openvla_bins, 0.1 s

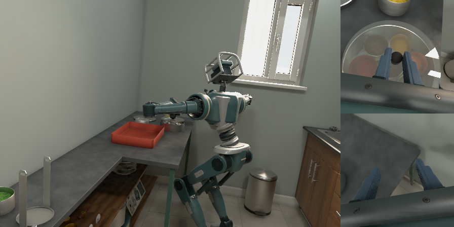R 262 -74 2477, -50 45 74, 81 -5 58, 64. L 22 26 2136, 0 46 89, 99 10 -5, 21. Base. Camera 545, 10 -98 -20

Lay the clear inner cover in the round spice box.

128 128 128 128 128 128 148 127 134 129 128 128 128 38 128 128 128
